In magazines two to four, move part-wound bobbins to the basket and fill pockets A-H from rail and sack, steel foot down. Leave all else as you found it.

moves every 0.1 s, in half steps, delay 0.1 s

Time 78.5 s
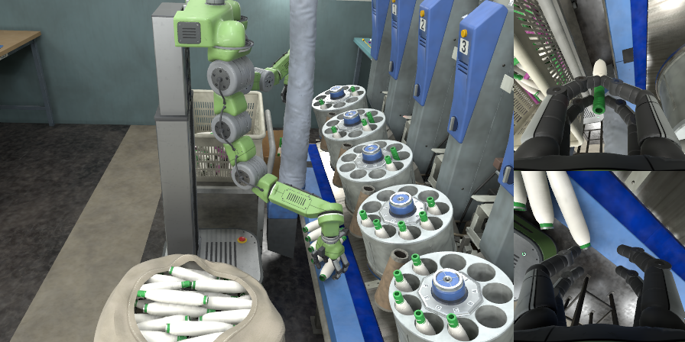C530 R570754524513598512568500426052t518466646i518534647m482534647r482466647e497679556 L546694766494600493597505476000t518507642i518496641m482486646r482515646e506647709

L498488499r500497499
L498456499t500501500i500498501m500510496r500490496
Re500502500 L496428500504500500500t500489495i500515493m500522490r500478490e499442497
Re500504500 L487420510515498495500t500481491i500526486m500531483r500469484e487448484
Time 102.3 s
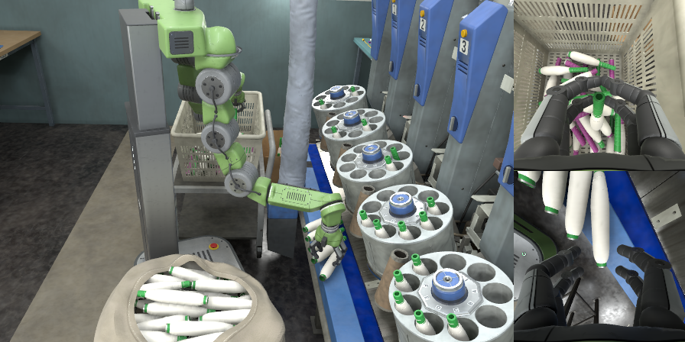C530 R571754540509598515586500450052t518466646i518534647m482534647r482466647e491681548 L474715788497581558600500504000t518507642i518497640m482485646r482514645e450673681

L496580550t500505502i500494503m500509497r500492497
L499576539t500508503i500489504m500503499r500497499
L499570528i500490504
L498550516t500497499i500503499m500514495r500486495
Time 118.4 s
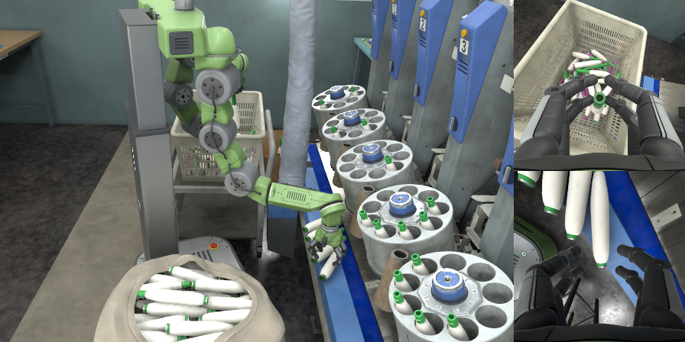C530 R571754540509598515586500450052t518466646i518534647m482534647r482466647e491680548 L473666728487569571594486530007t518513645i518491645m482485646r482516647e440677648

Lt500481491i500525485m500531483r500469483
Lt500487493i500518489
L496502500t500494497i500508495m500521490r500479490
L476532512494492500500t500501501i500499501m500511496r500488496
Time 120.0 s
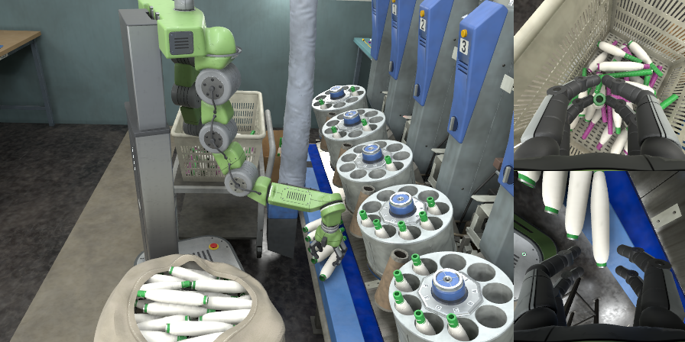C530 R571754540509598515586500450052t518466646i518534647m482534647r482466647e491680548 L442712760469582549584500554007t518513645i518490645m482485647r482516647e440682658

L463580558t500491496i500512494m500518492r500481492
L469582548t500483491i500524487m500528485r500471485
L476578538t500483491i500523487m500531483r500469483
L482572527t500489494i500516491m500528485r500472485
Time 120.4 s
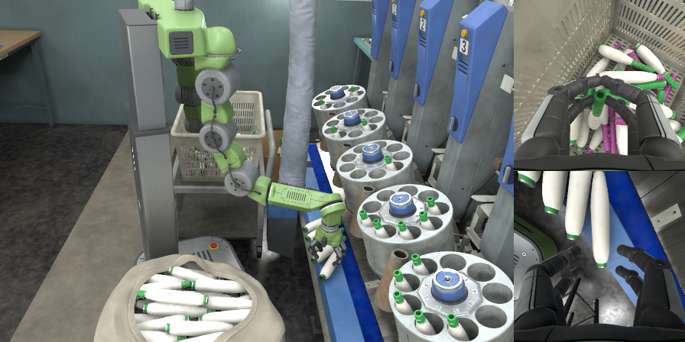C530 R571754540509598515586500450052t518466646i518534647m482534647r482466647e491680548 L435730771469582549584500554000t518508643i518497641m482486646r482515646e440682664

L487562521t500496498i500506497m500519492r500481492
L493538512t500503501i500496502m500509497r500491497
Lt500507502i500491504m500503499r500496499
Lt500506502m500504499
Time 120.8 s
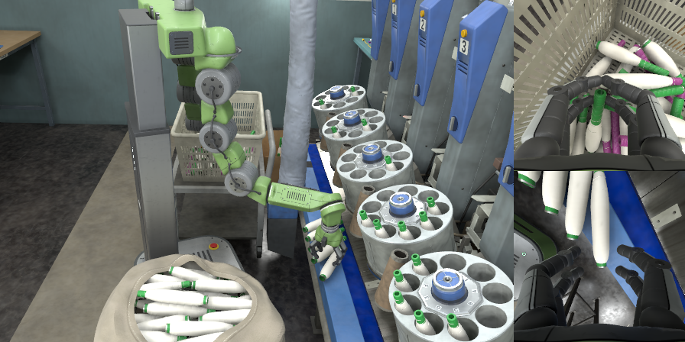C530 R571754540509598515586500450052t518466646i518534647m482534647r482466647e491680548 L433739774469581549585499553001t518511644i518494643m482485646r482516646e440681667

Lt500501501i500498501m500508497r500492497
Lt500489496i500514493m500521491r500480491
Lt500481491i500525485m500531484r500469484
L501498498t500483491i500523486m500531483r500469483
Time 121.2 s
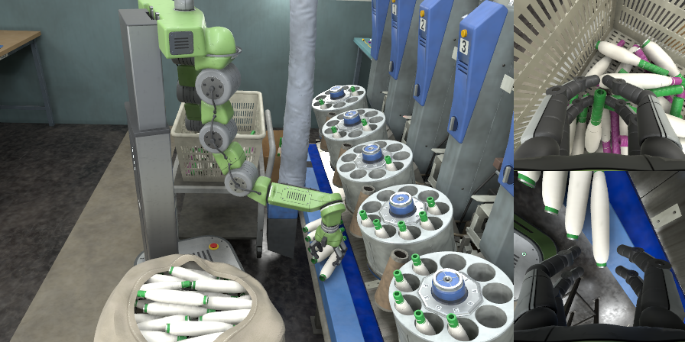C530 R571754540509598515586500450052t518466646i518534647m482534647r482466647e491680548 L433739774469581550585499553000t518508643i518497642m482486646r482515646e440681667

Lt500492496i500511494m500523489r500476489
Lt500499500i500502500m500514495r500486495
L500498500t500507503i500492504m500504499r500496499
Li500492504m500504499r500496499
hold
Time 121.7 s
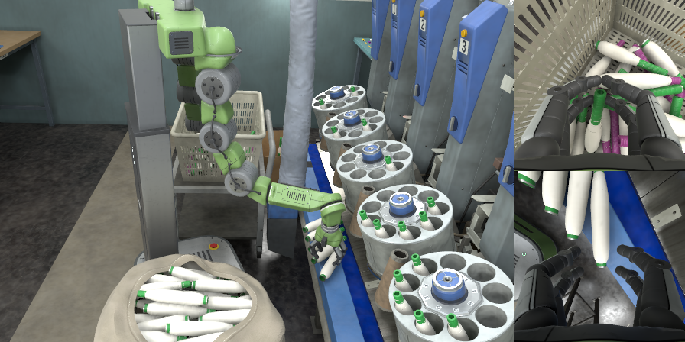C530 R571754540509598515586500450052t518466646i518534647m482534647r482466647e491680548 L433739774469581550585499553005t518512645i518492644m482485646r482516647e440681667

Lt500494497i500507496m500515494r500485494
Lt500485493i500521489m500526487r500474487
Lt500481491i500525485m500532483r500469483
Lt500487493i500519489m500531483
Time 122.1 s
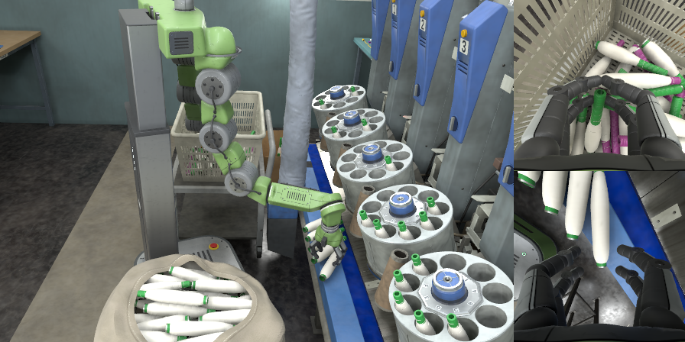C530 R571754540509598515586500450052t518466646i518534647m482534647r482466647e491680548 L433739774469581550585499553000t518507643i518497642m482486646r482515646e440681667

Lt500493497i500510495m500523490r500478490
Lt500498499i500504498m500517493r500484493
Lt500505501i500496501m500509496r500491496
Lt500518502i500480504m500494499r500506499
Lt500527503i500468505m500482501r500518501
Lt500524502i500470504m500479501r500520501
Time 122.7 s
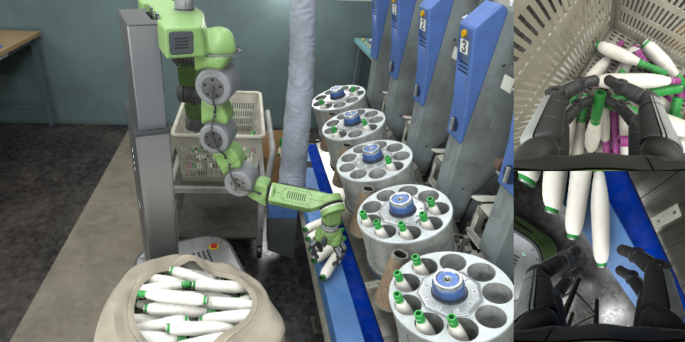C530 R571754540509598515586500450052t518466646i518534647m482534647r482466647e491680548 L433739774469581550585499553026t518524645i518482645m482481646r482520646e440681667

Li500481501
Lt500504500i500493500m500492500r500507500
Lm500498500
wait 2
L499494497t500499500i500501500
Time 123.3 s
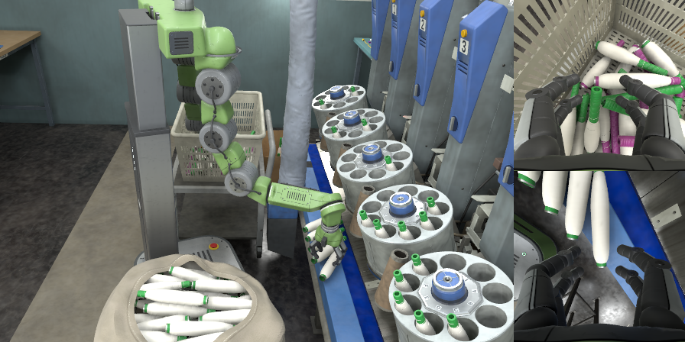C530 R571754540509598515586500450052t518466646i518534647m482534647r482466647e491680548 L433739774469581550585499553057t518537646i518464647m482465647r482535647e440681667

L499458497
L501416498499500502500
L518400488500506504500i500501500
L539408473501512509500
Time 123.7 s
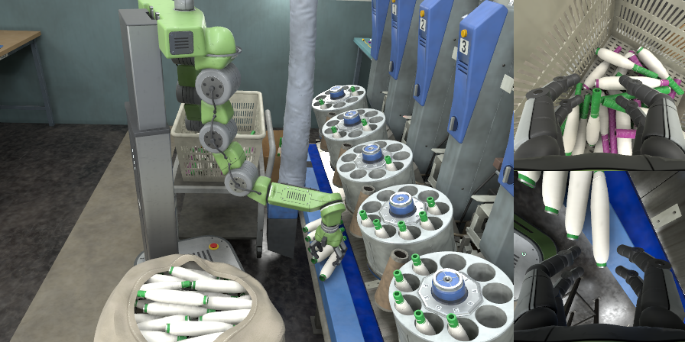C530 R571754540509598515586500450052t518466646i518534647m482534647r482466647e491680548 L435725773469581551586500552056t518536646i518464647m482465647r482535647e440681665

L559422462502516512500
L571436454502516510500
L576448447501516509500
L578454441500516506500
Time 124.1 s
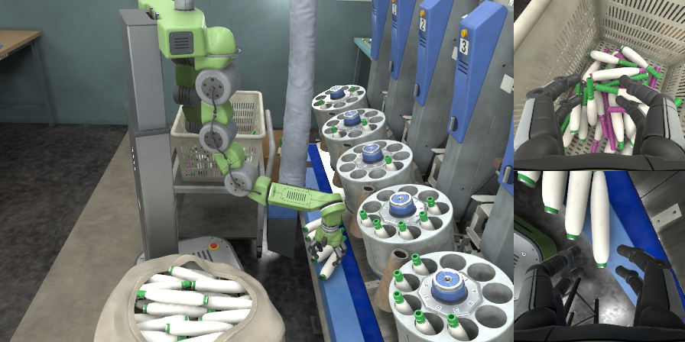C530 R571754540509598515586500450052t518466646i518534647m482534647r482466647e491680548 L450710763470577556591506541055t518536646i518465647m482465647r482535647e442681659

L579460440500516504500
L579462440500516504500
L580466438498518504500
L579468435499518502500
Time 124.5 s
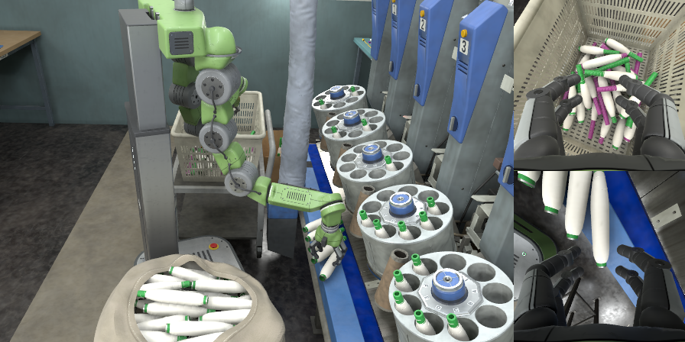C530 R571754540509598515586500450052t518466646i518534647m482534647r482466647e491680548 L467702750474576559595509529055t518536646i518465647m482465647r482535647e442681653

L579470433500518500500
L579474433498518499500
L580478431498518499500
Re500498500 L579480429497518497500e510502496
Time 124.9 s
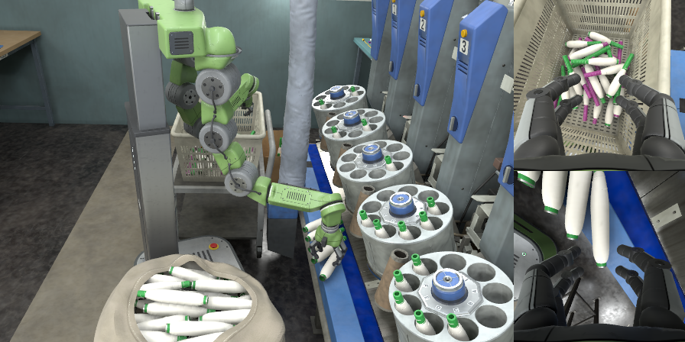C530 R571754540509598515586500450052t518466646i518534647m482534647r482466647e491680548 L485696735482576562598510516055t518536646i518465647m482465647r482535647e442680650

L574482427497520497500
L571486423497520497500
L567488417495522496500
L562488413494524493500
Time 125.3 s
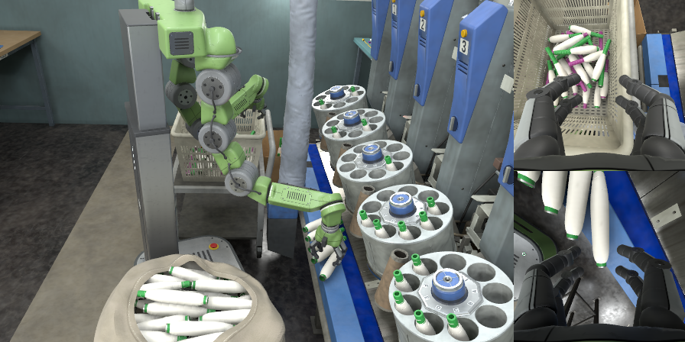C530 R571754540509598515586500450052t518466646i518534647m482534647r482466647e491680548 L501693718494578563600507501055t518536646i518465647m482465647r482535647e443680648

L553490409492526492500
L543488405493528491500
L534488402491532490500
L528486401487534488500
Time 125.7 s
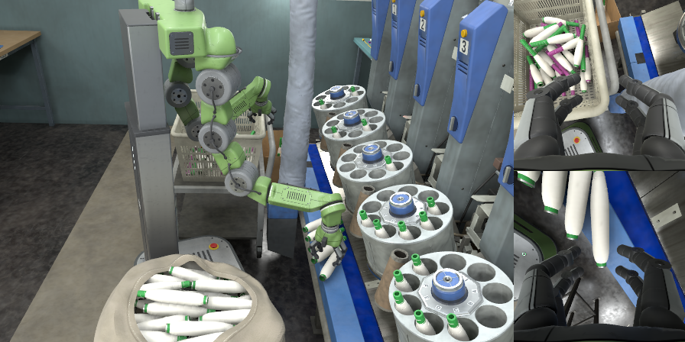C530 R571755540509598515586500450052t518466646i518534647m482534647r482466647e491680548 L511690697511580558598501480055t518536646i518465647m482465647r482535647e439679645

L519486406485534489500
L510484413485534489500
L502480421485532489500
L497478428482532491500
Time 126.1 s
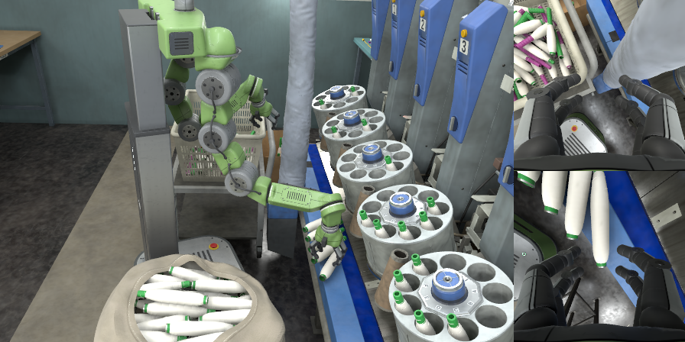C530 R571755540509598515586500450052t518466646i518534647m482534647r482466647e491680548 L514687677531584545590490457055t518536646i518465647m482465647r482535647e433679644

L494480437480532490500
L491480444480532490500
L486478449480532492500e467490495
Re500502500 L486480455482530492500e467484491
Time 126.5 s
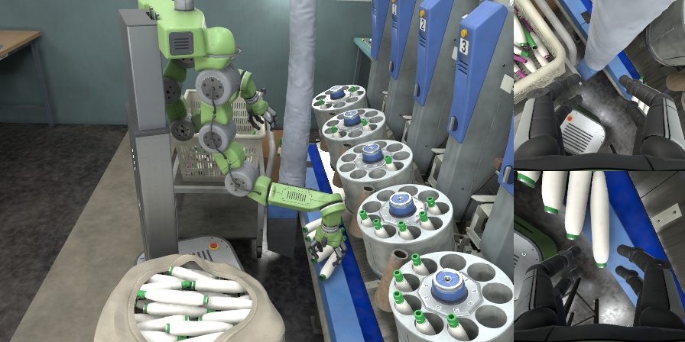C530 R571755540509598515586500450052t518466646i518534647m482534647r482466647e491680548 L513682664545586523576477439055t518536646i518465647m482465647r482535647e426678644

L490486472487520495500e475486492
Le491494496
hold
hold
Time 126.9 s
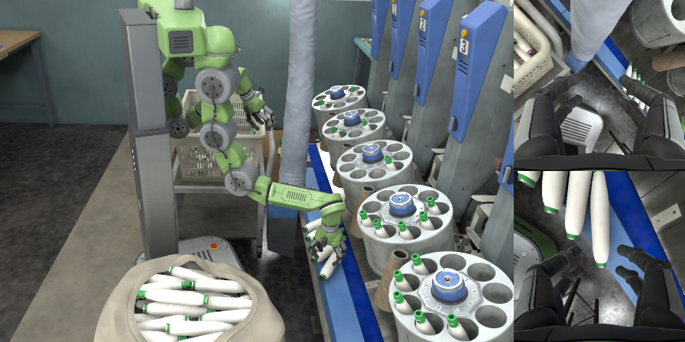C530 R571755540509598515586500450052t518466646i518534647m482534647r482466647e491680548 L512681660548586514570472434055t518536646i518465647m482465647r482535647e423676643

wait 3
L497500501
hold
L497500501
hold
hold
R507534505
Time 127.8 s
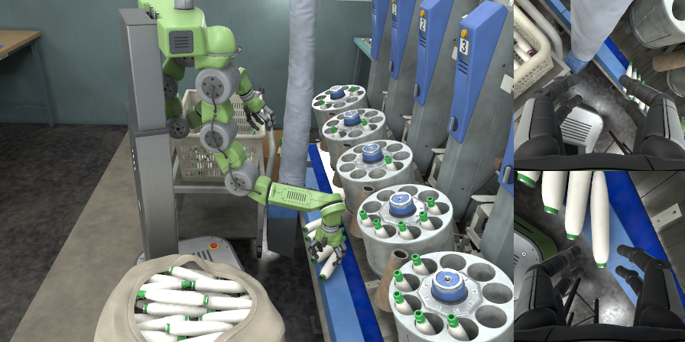C530 R571755540509598515586500450052t518466646i518534647m482534647r482466647e491680548 L512681660548586514570472434055t518536646i518465647m482465647r482535647e423676643

R513568510500498500500
R511570511
R505556509
R501542507
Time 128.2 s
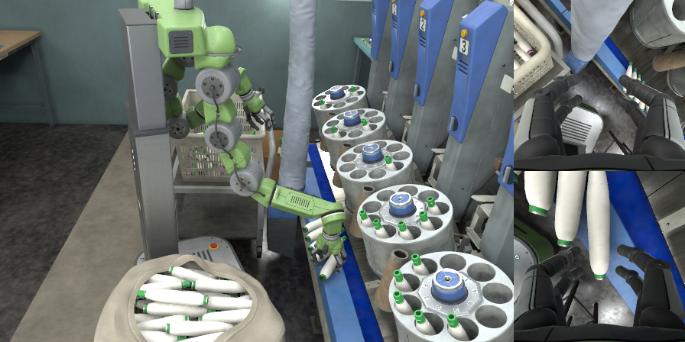C530 R573767541508598516587501450052t518466646i518534647m482534647r482466647e498679547 L512681660548586514570472434055t518536646i518465647m482465647r482535647e423676643

R500532506
R499516502
hold
hold
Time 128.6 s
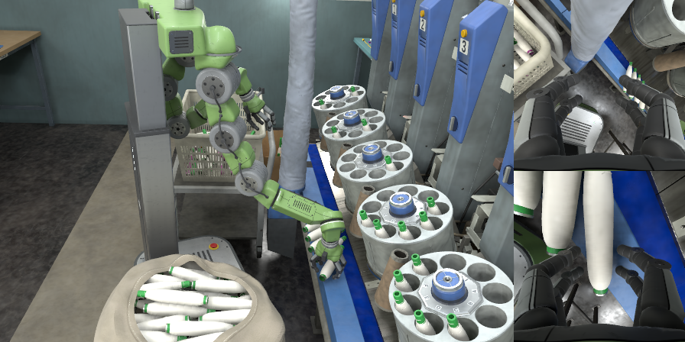C530 R573773542508598515587500450052t518466646i518534647m482534647r482466647e500679547 L512681660548586514570472434055t518536646i518465647m482465647r482535647e423676643

hold
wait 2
R500500500
hold
hold
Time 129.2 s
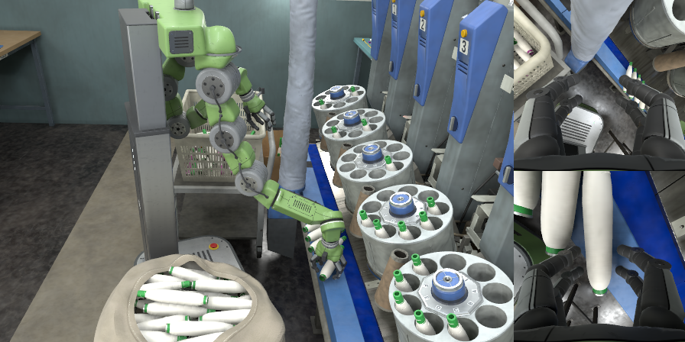C530 R573773542509598515587500450052t518466646i518534647m482534647r482466647e500679547 L512681660548586514570472434055t518536646i518465647m482465647r482535647e423676643

hold
Rt500505501i500494500m500494500r500506500
Rt500511501i500488500m500488500r500512500
Rt500512500i500488500m500488500r500512500
hold
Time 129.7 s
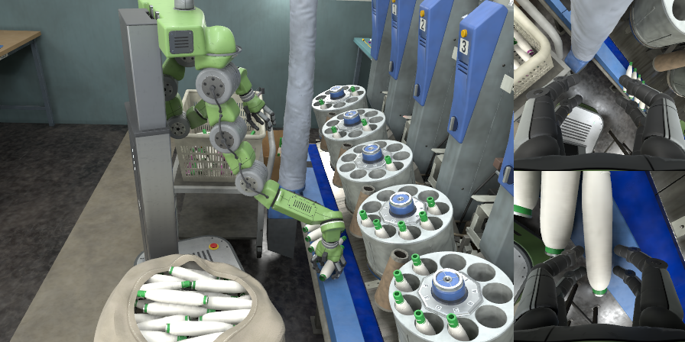C530 R573773542509598515587500450035t518474647i518526647m482526647r482475647e500679547 L512681660548586514570472434055t518536646i518465647m482465647r482535647e423676643

Rt500505498i500492498m500492498r500507498
Rt500512495i500482493m500482493r500517493
Rt500519492i500472488m500473488r500526488
Rt500518493i500474489m500474489r500525490
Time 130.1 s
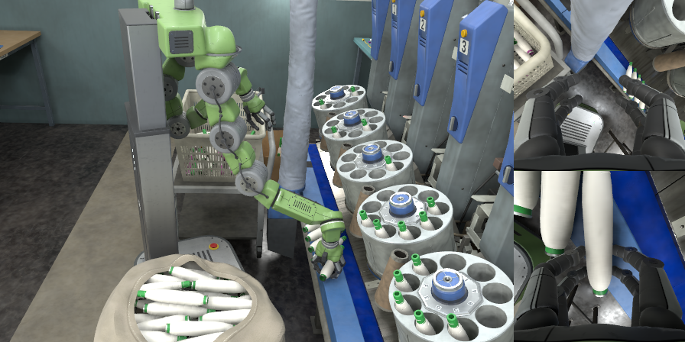C530 R573773542509598515587500450032t518476646i518524646m482523646r482477646e500679547 L512681660548586514570472434055t518536646i518465647m482465647r482535647e423676643

Rm500476491
hold
hold
R494470500 L499500491503500499500
R487442499 L502502484
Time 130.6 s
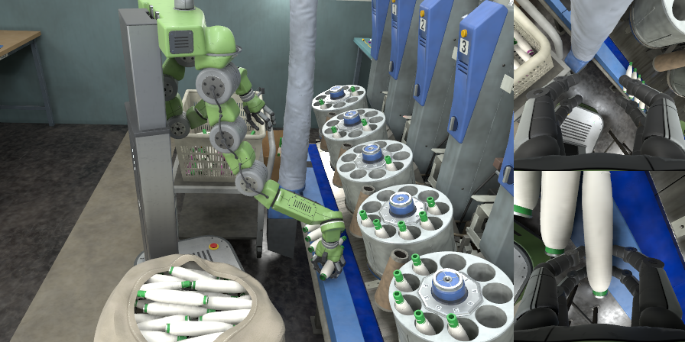C530 R573771542509598516587500450032t518476646i518524646m482523646r482477646e498679547 L512681659548586515570472434055t518536646i518465647m482465647r482535647e422676643

R485430500 L504502480503504499500
R481430505504498502500 L505504483503506497500
R475428524517494507500e478504502 L506504485501506498500
R468428547528490511500e487502501 L506504485499506497500
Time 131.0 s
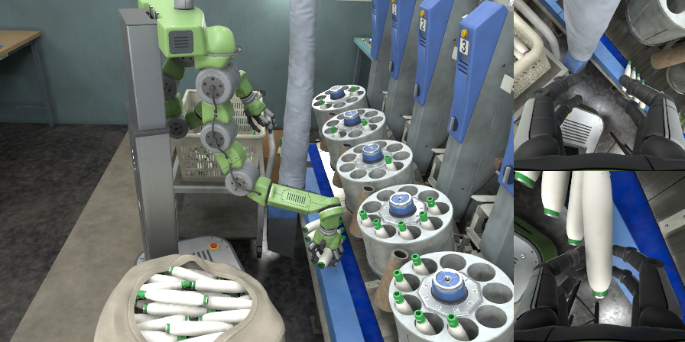C530 R569756545507598521588504452032t518476646i518524646m482523646r482477646e490680549 L514682655550585515567473431055t518536646i518465647m482465647r482535647e422677644

R461442568533488514500e488498502 L506506490499506497500
R456460581535488514500e490498504 L506504492499506497500
R454470589535486514500e489498506 L505504493496506498500
R452476595535486514500e489500506 L505504493496508498500
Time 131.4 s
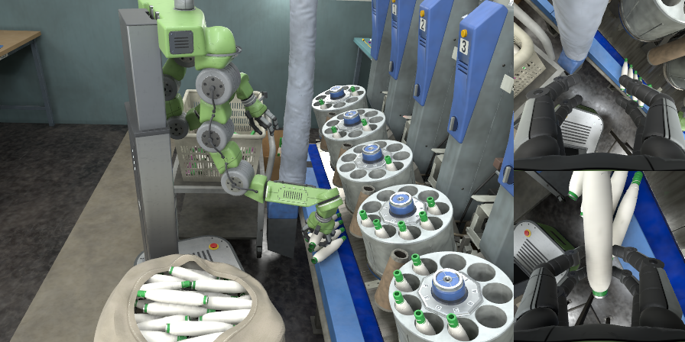C530 R559746562495590544590523463032t518476646i518524646m482523646r482477646e487680550 L515683653552585511564471428055t518536646i518465647m482465647r482535647e422677644

R450478594535488514500 L505504493499508497500
R448478593535488514500 L506504492499506497500
R448476593535488514500 L506504492497506497500
R447474593534488516500 L506506492497508497500
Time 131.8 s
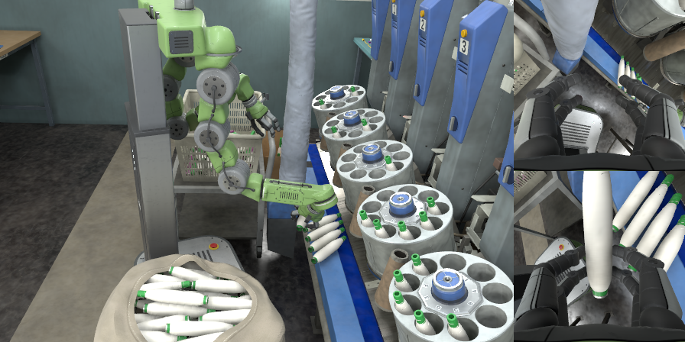C530 R548740583482575563590539479032t518476646i518524646m482523646r482477646e484680552 L517685651554584507559469426055t518536646i518465647m482465647r482535647e422678644

R447472591534488516500 L506506492497508497500
R446472590534488516500 L506506490499506497500
R444468589534486518500 L506504490499506497500
R443464585534486518500 L506504490499506497500
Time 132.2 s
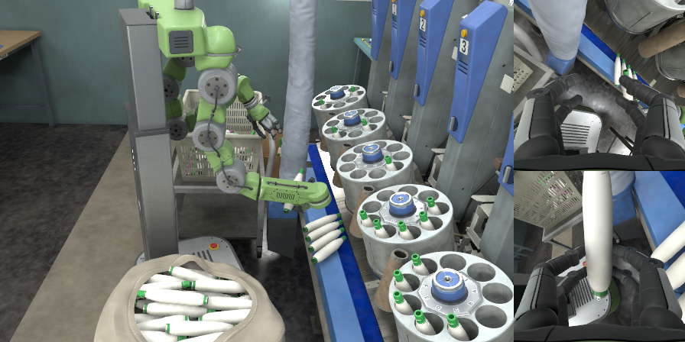C530 R536734603467555576585552499032t518476646i518524646m482523646r482477646e482680553 L519686649555583503555467423055t518536646i518465647m482465647r482535647e421678644

R442464584534488518500 L505506487499506497500
R442462584534488518500 L505506487497508497500
R440460581533488520500 L507504488497508497500
R443460574531488519500 L506504490499506497500
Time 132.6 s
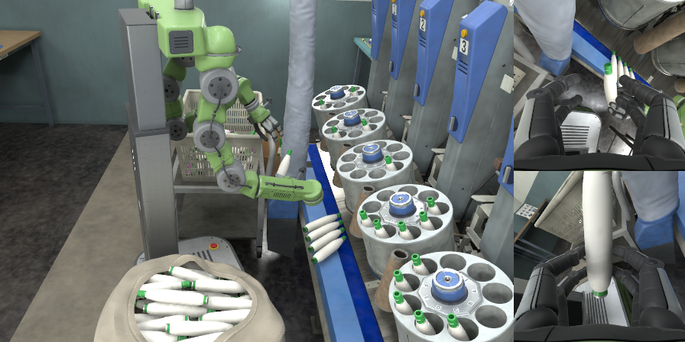C530 R523725622453531583577561520032t518476646i518524646m482523646r482477646e481680555 L521687646557582499550465421055t518536646i518465647m482465647r482535647e421679644

R466474546519492512500 L503504493
hold
R497498501504500502500 L498498499
R498498499
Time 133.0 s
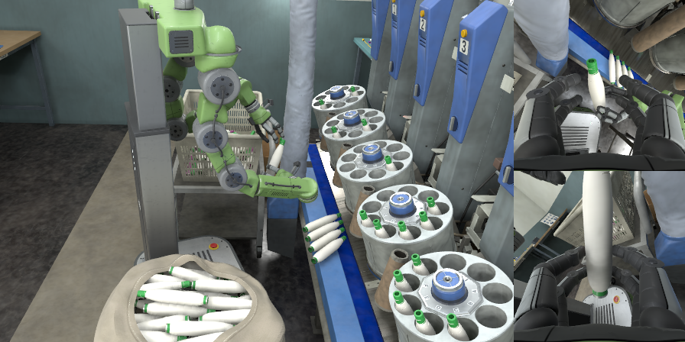C530 R519722628449521583572563528032t518476646i518524646m482523646r482477646e482680556 L521688646557582498548464420055t518536646i518465647m482465647r482535647e421679644

hold
L500502500498500499500t500498501i500503500m500503500r500497500
L513522505496496500500t500492501i500509500m500509500r500491500
L527544509493490501500t500488500i500512500m500512500r500488500
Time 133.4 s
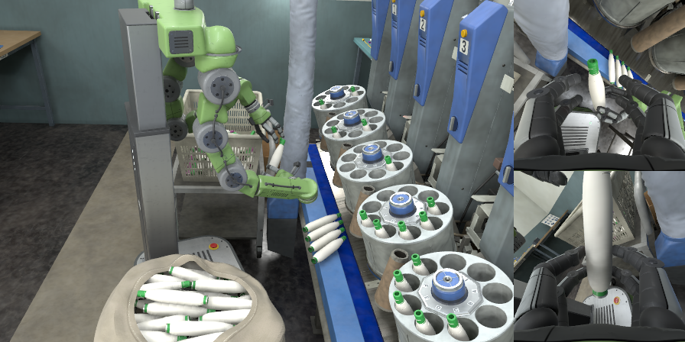C530 R519721628449521584572563528032t518476646i518524646m482523646r482477646e482680556 L523690646558582498549463421050t518533647i518467647m482468647r482532647e421679644

L530554510490488502500t500487500i500512500m500512500r500488500
L528548510491490501500t500487500i500513500m500513500r500487500
L517528505494494500500t500498499i500503499m500503499r500497499
Lt500493498i500511497m500511497r500489497
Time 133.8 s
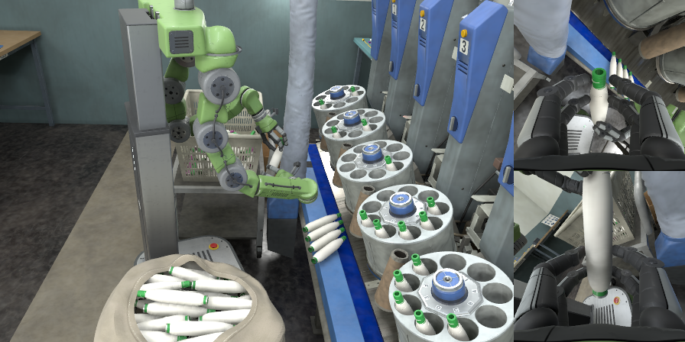C530 R519722628449521584572563528032t519476646i518524646m482523646r482477646e482680556 L529700648556582497555459428022t518519647i518481647m482480647r482520647e424681644

Li500508497m500509497r500491497
hold
L498500499
Lt500497499i500505498m500510497r500490497
Rt500513496i500479493m500482494r500518494 Lt500496498i500507497m500511496r500488496
Rt500504499i500493498m500494498r500506498 Lt500495498i500508497m500512496r500487496
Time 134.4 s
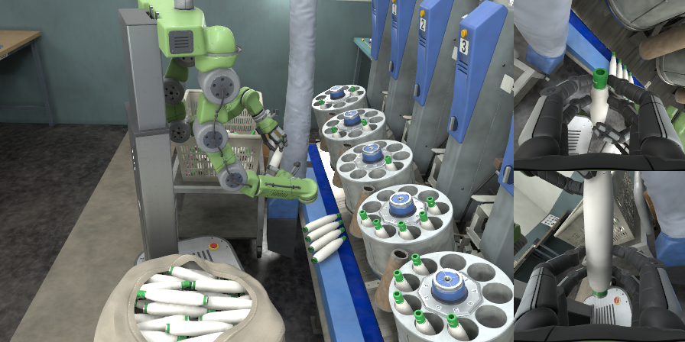C530 R519722628449521584572563528033t519476646i518525646m482524646r482476646e482680556 L529700648557582496555459428015t518516645i518485645m482481646r482519646e424681644

Rt500499500i500501500m500501500r500499500 Lt500494498i500509497m500513495r500485495
Rt500499500i500501500m500501500r500499500 Lt500494498i500510497m500515495r500484495
Rt500498500i500501500m500501500r500499500 Lt500493497i500511496m500516494r500483494
Rt500498500i500501500m500501500r500498500 Lt500492497i500512495m500517494r500482493
Rt500494500i500505500m500506500r500494500 Lt500491496i500514494m500518493r500481492
Rt500493500i500508500m500509500r500492500 Li500515493m500520492r500480491
Ri500508500m500509500 Lt500490496i500516493m500521492r500478491
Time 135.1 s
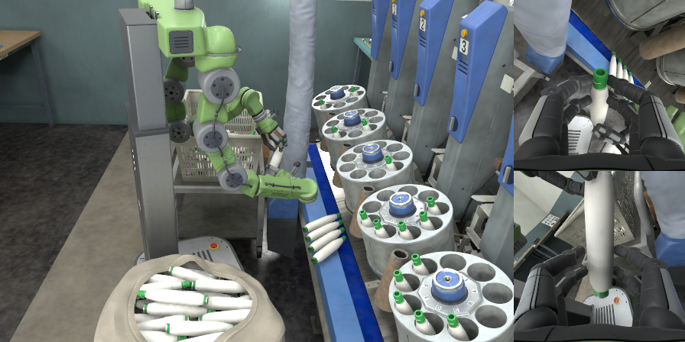C530 R519721628449521584572563528046t519469646i518531647m482531646r482471646e482680556 L529700648557582496555459428013t518515645i518486645m482482646r482519646e424681644

Ri500504500 Lt500489496i500517493m500522491r500478491
Ri500501500m500501500
Ri500499500
R502498494
R520492467t500499500m500499500
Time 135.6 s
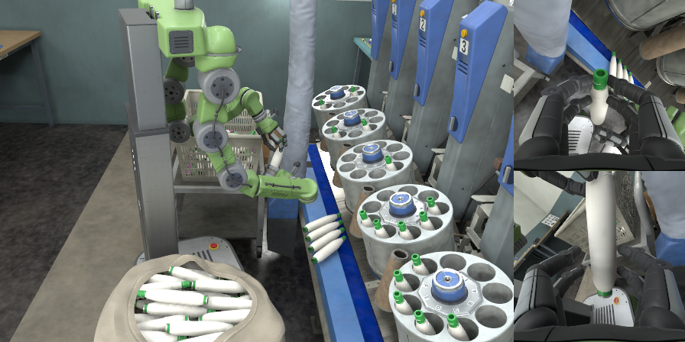C530 R519721628449521584572563528052t519467646i518535647m482535646r482467646e482680556 L529700648557582497555459428013t518515645i518486645m482482646r482518646e424681644

R539486436496502498500 L503492499501500498500
R547490428488508493500e506500492 L522462498504500491500
R547502433479514489500e496502490 L543428496506502481500
R545512443474516489500e497500492 L552414495505504476500
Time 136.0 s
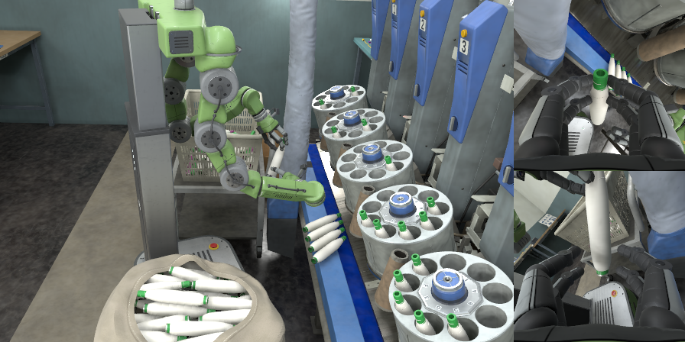C530 R528720615454528584576562521052t519466646i518534647m482535646r482467646e483680554 L532694648561579498553458427013t518515645i518486645m482482646r482518646e428681644

R543520448472516490500e500498494 L554412496506504474500
R541526454472516490500e500500496 L551412497506502474500
R540528456472514489500e502500496 L549412496505502476500
R539528458472514489500e501502498 L550410495505502476500e532496502
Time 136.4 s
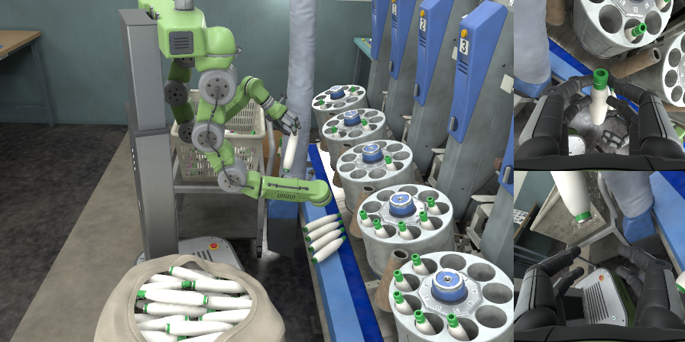C530 R538726604467548581581559499052t519466646i518534647m482535646r482467646e483680553 L545675647574567500543452423013t518515645i518486645m482482646r482518646e440681645

R537528457472516490500e500500500 L550410495506502474500e556490501
R535530458471516492500e499502497 L547410496507502477500e537498500
R535530458471514492500e500502500 L545408495509500478500e565488499
R533528457472514490500e500502500 L545408495509500478500e544494499
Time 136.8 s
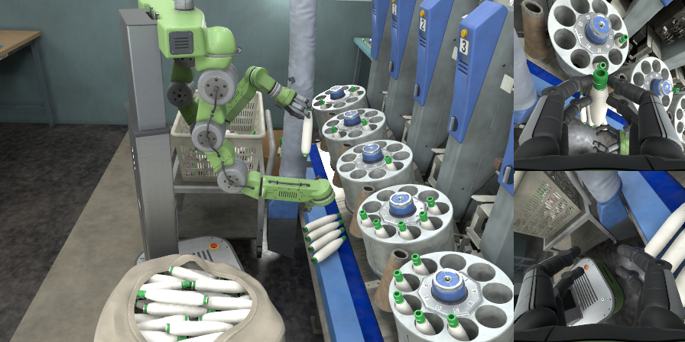C530 R547733594479566572583551478052t519466646i518534647m482535646r482467646e484680552 L556655646585552502533449420013t518515645i518486645m482482646r482518646e452678645

R531530457472514490500e496502500 L547410496509500478500e569484496
R534528455470514490500e500502500 L548410498510498480500e546492498
R531530457471516492500e500500500 L551412502515496480500e570476492
R531526457471516492500e500502500 L556416506518494482500e545488495
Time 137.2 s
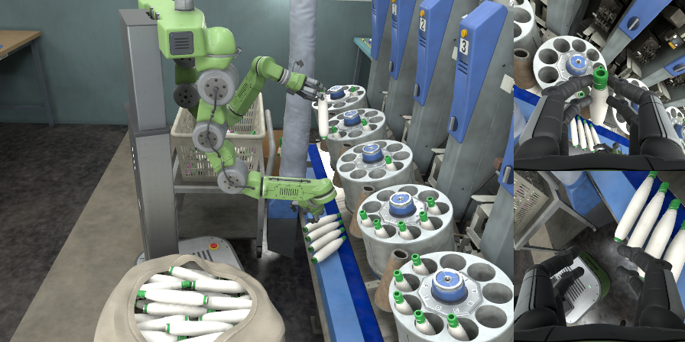C530 R555740584490581558583539459052t519466646i518534647m482535646r482467646e484680552 L568635645592538506526451417013t518515645i518486645m482482646r482518646e467673643

R529528456471514492500e497502501 L563420509522494483500e569470490
R529526456470514490500e499502502 L567428515526490485500e544484492
R529528456470514490500e497500501 L574436520528488485500e564470487
R530526454472514490500e502502501 L578450521531486489500e540486493
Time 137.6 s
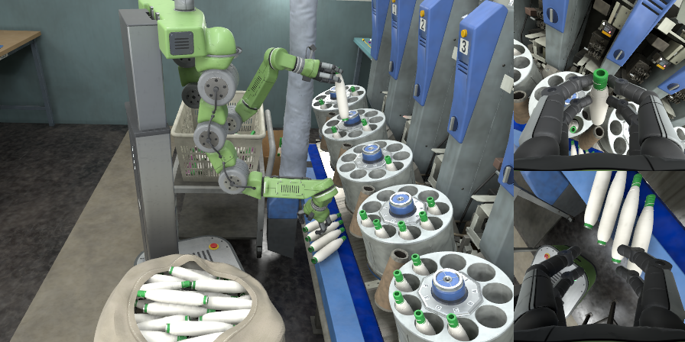C530 R562747573501592539579523443052t519466646i518534647m482534646r482467646e485681552 L583618648595524518526464410013t518515645i518486645m482482646r482518646e481665640

R528526453472516490500 L579464524532484491500
R528524453470516490500 L583482524531482493500
R526522459472512490500 L580494522528484494500
R514514476483508493500 L546502515519490497500
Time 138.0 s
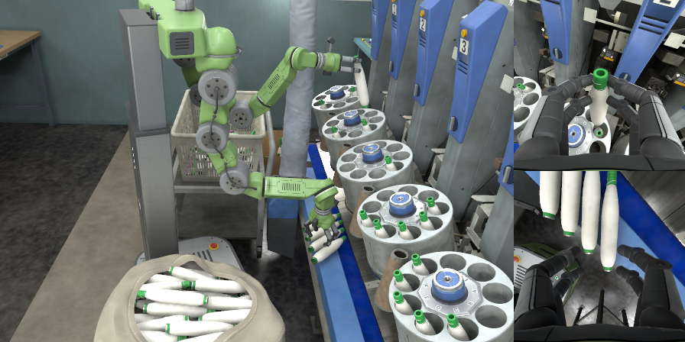C530 R568753562510598518573505432052t519466646i518534647m482534646r482467646e486681553 L602611653593512534535483408013t518515645i518486645m482482646r482518646e491658638

L512502507
R496498500
hold
hold
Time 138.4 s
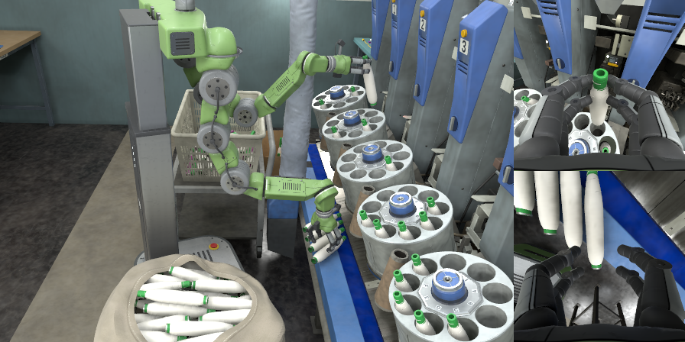C530 R570754560513598513571500430052t519466646i518534647m482534646r482467646e485681553 L605611654592510537538488408013t518515645i518486645m482482646r482518646e492658638

hold
R499500502
L499500502
hold
